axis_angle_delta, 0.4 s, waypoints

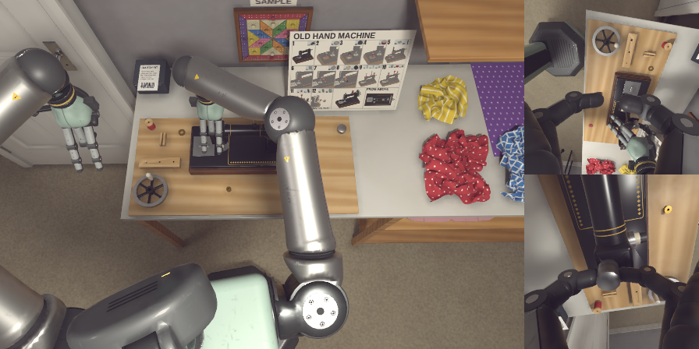R 630 -84 224, -3 -3 -100, -96 26 2, 18, tips 0 -22 128, 23 99 132, 0 14 130, -23 99 132. L 544 197 438, -1 1 -100, 100 -9 -1, 16, tips 0 17 129, 23 -103 129, 0 -16 130, -23 -102 129. Base. Camera 88 -142 1199, 34 -5 -94, -17 -99 -1

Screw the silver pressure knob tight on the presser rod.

right position: 0.2 0.2 0.0; rotation: -0.03 -0.03 -1.00 48.7; gripper: 0.3; thumb: 0.0 0.6 -0.3; index: 0.0 -1.2 0.8; middle: 0.0 -0.9 -0.5; ring: 0.0 -0.9 0.7
left position: 0.0 0.0 0.0; gripper: 1.6; thumb: 0.0 0.0 0.0; index: 0.0 0.1 0.0; middle: 0.0 -0.1 0.0; ring: 0.0 0.0 0.0
base: 0.0 0.0 0.0
